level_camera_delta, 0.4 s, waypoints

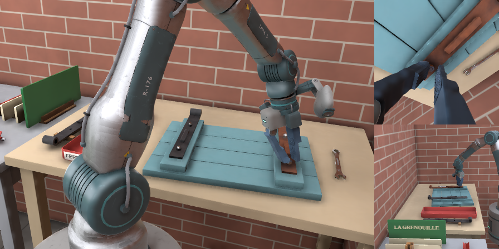R 299 449 825, 30 95 -5, 92 -27 29, 16. Base. Camera 518, 2 41 91, 100 -4 0

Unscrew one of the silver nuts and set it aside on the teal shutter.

R500508497516542496500 B500500500
